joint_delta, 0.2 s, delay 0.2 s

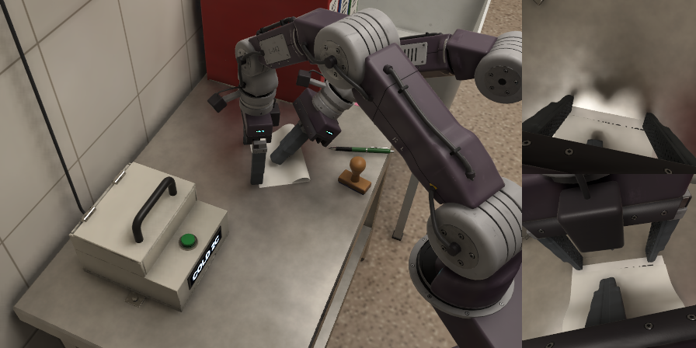R joints -37 76 42 45 42 103, 497 291 19, 6 63 -77, 100 -9 0, 0. L joints 17 56 73 -4 50 -117, 517 340 14, 1 5 -100, 98 -21 0, 104. Torso joints 686. Camera -244 612 856, 63 -24 -74, -36 -93 0

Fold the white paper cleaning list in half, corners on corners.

R499502494496503505500 L506490493521522483500
